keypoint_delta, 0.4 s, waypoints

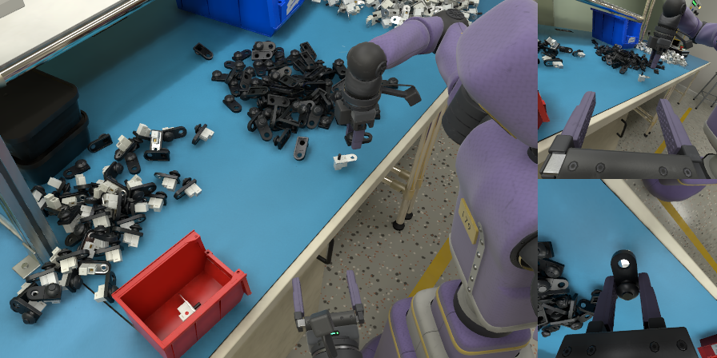R 161 709 726, 0 100 0, 21 0 -98, 24. L 77 672 384, -9 -7 99, 99 -13 8, 68. Camera 791, 0 75 66, 100 0 0

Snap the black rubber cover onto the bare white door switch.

R491508498505500476496500522 L500500500500500500500500500
